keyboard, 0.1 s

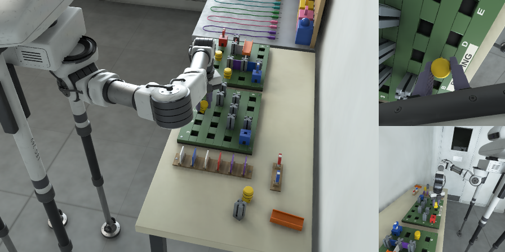R 48 924 1085, 1 100 -4, -94 0 -35, 28. Base. Camera 1807, 0 69 73, 100 0 0

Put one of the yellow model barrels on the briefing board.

> a1 w4 k3 q2 l1 x28
